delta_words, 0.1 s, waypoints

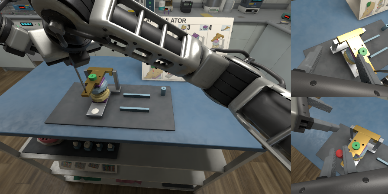R -195 164 305, -49 67 56, 75 0 66, 14. L -286 193 390, 44 74 51, 76 0 -65, 70. Base. Camera 417, 0 71 71, 100 0 0

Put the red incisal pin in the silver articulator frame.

R down 9 tipaway 0 close 14 L right 1 away 1 tipaway 0 B500500500
